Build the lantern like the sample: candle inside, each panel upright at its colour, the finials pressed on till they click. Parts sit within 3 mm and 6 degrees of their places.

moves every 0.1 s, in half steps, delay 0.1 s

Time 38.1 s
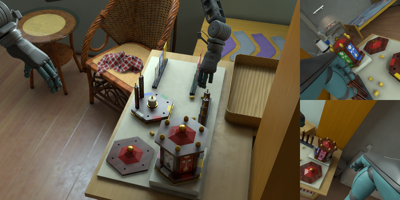C543 R416668454500600500590500456096t515488623i521606624m504606625r487607622e321654503 L555735527497599490534510594018t515470624i524437625m506437625r490460566e549659636

hold
L500500500
hold
hold
L500508500
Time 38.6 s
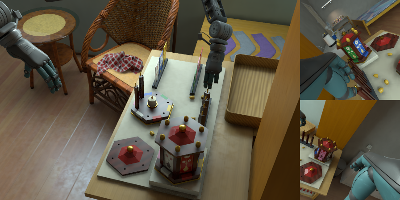C543 R416668454500600500590500456096t515488623i521606624m504606625r487607622e321654503 L558736527497599489525511596018t515470624i524437625m506437625r490460566e549658636

L500518500500498500500
L498532500
L498544500
L498548500
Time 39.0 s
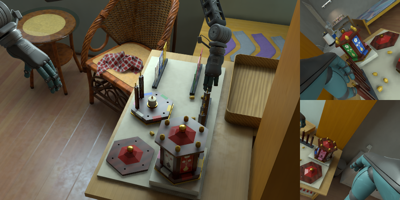C543 R416668454500600500590500456096t515488623i521606624m504606625r487607622e321654503 L558741527497599489524511596018t515470624i524437625m506437625r490460566e548660635

L500546500
L500528500
L500510500
L502500500500500498500
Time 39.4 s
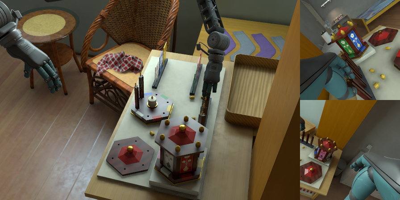C543 R416668454500600500590500456096t515488623i521606624m504606625r487607622e321654503 L558749527497599489524511596018t515470624i524437625m506437625r490460566e546665633

hold
hold
Lt500496500i500504500m500504500
L500502500
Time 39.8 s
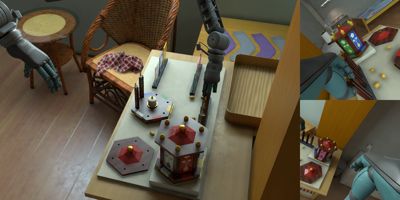C543 R416668454500600500590500456096t515488623i521606624m504606625r487607622e321654503 L558749527498599489525511596018t515470624i524437625m506437625r490460566e546665633

L500502500500500502500t500496500i500504500m500504500
Lt500496500i500504500m500504500
Li500504500m500504500
Lt500501500i500501500m501500500
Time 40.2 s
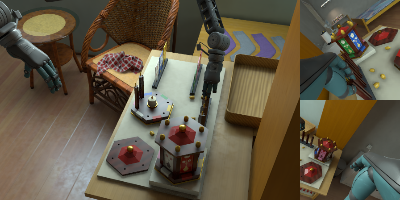C543 R416668454500600500590500456096t515488623i521606624m504606625r487607622e321654503 L558749527497599489525511596009t515466624i524442626m506442625r490460566e546665633

Lt500494498i499502499m500502499
Lt501487496i499505498m499505498r500500497
Lt502483494i498507497m499507496
L500496500r500500497
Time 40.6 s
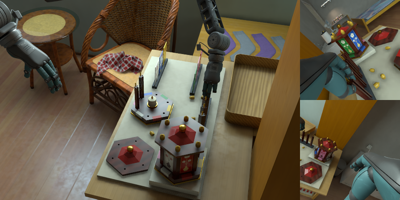C543 R416668454500600500590500456096t515488623i521606624m504606625r487607622e321654503 L558749527497599489525511596007t515464624i524443625m506442625r490460564e546665633

L500484500t501487496m500507497r500500497e508482505
L500472500t501490497i499507498m500505498e509478507
L502466500r500500497
L500468500500502500500i499506498r500499497
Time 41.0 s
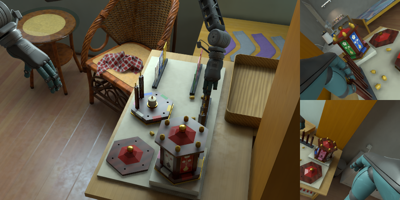C543 R416668454500600500590500456096t515488623i521606624m504606625r487607622e321654503 L558745527498599489524511596006t515464624i524443625m506443625r490460561e547663633

L498470502500516500500
L493474505500534500500
L485478509500550500500r500499498
L479482514502562500500
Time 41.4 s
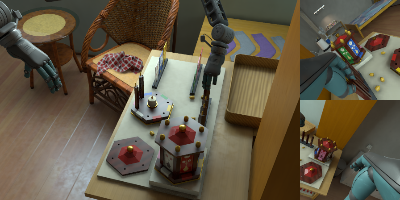C543 R416668454500600500590500456096t515488623i521606624m504606625r487607622e321654503 L557739528496599489541511591006t515464624i524443625m506443625r490459558e548661634

L472486520502570500500
L468490521500572500500t501488496i499507498m500506498r500499499e500500460
L464494523500570502500t501486495i499508497m500507497
L462496525502570500500t501484495
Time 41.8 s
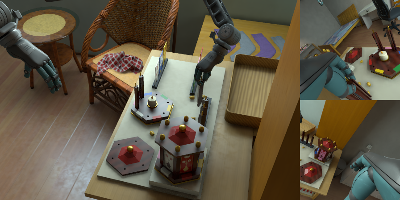C543 R416668454500600500590500456096t515488623i521606624m504606625r487607622e321654503 L550736532492599492580511558006t515464624i524443625m506443625r490457556e547662627

L457498526502570500500i498508497
L456498524502570500500
L453498526502570500500
L452498524502570500500e493496461
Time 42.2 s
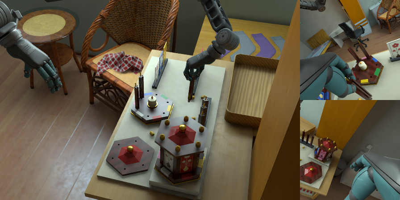C543 R416668454500600500590500456096t515488623i521606624m504606625r487607622e321654503 L541735538489599498599511510006t515464624i524443625m507443625r490457556e546663619

L452500524502570500500e493494463
L452500524502570500500e491500467
L449500526502570500500e493500471
L448500523502570500500t501490496i499506498m499505497e492498473
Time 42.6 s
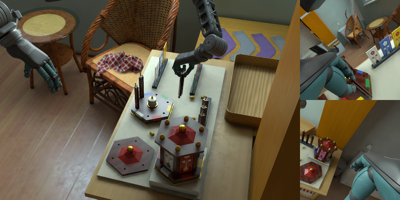C543 R416668454500600500590500456096t515488623i521606624m504606625r487607622e321654503 L530735544490599504590511458006t515464624i524443625m507443625r490457556e545663612

L448500523500568500500e492500475
L446500523500568502500m499505498e492498475
L448500523502570500500i499505498
L448502521502570500500e493488467
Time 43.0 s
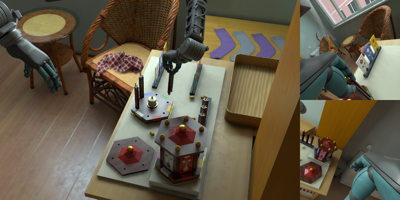C543 R416668454500600500590500456096t515488623i521606624m504606625r487607622e321654503 L519735549493599508557511419006t515464624i524443625m506443625r490457556e543662606

L448504519500570500500e495474461
L452504518500570500500t502488496i499507498m500506498e496462453
L456510518500568502500t502486495m500507497e490468451
L463514515500564502500t502484495i498508497e486474455
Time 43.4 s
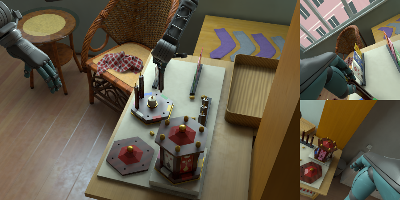C543 R416668454500600500590500456096t515488623i521606624m504606625r487607622e321654503 L509736554499599510508510401006t515464624i524443625m506443625r490457556e542657598

L473516510500552500500e485478461
L486516505500536500500e488488473
L494510503500520500500t501487495i498507497m500506497e493498487
Lt501490497i499506498m500505498e498498496
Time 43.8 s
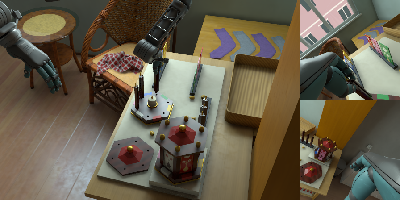C543 R416668454500600500590500456096t515488623i521606624m504606625r487607622e321654503 L504740556503599510473510404006t516464624i524443625m506443625r490457556e539653590

L500500500
hold
hold
L502502500498496502500
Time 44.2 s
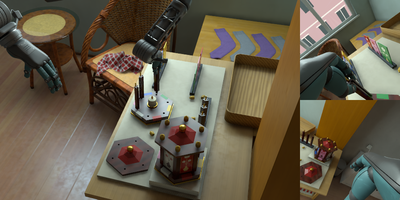C543 R416668454500600500590500456096t515488623i521606624m504606625r487607622e321654503 L504740556503599510472510405006t515464624i524443625m506443625r490457556e539653589

L504504498496494504500
L502504500
L500506500
L500514500
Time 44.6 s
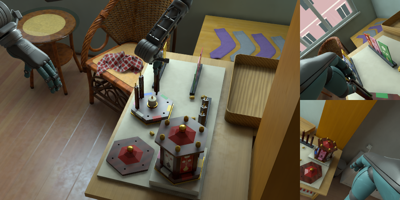C543 R416668454500600500590500456096t515488623i521606624m504606625r487607622e321654503 L504741556501600508474508404006t515464624i524443625m506443625r490457556e539653591

L500522500
L500526502
L500524500
L500514500
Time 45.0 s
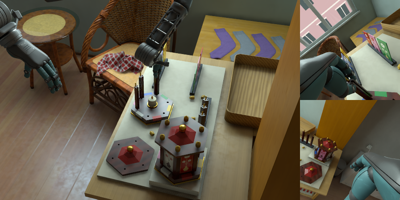C543 R416668454500600500590500456096t515488623i521606624m504606625r487607622e321654503 L504745556501600508474508404006t515464624i524443625m506443625r490457556e538655590

hold
hold
L500502500t501492497i499504498m500504498
Lt500497499i500501499m500501499
L500502500t500501500i500499500m500499500
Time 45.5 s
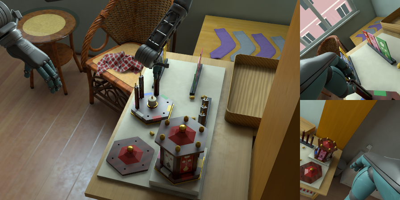C543 R416668454500600500590500456096t515488623i521606624m504606625r487607622e321654503 L504747556501600508474508404007t515465624i524443625m506443625r490457556e538656590

Lt500503500i500497500m500497500
Lt500505500i500496500m500496500
L500496500i500496500m500496500
L500478500t500502500m500497500r500501503
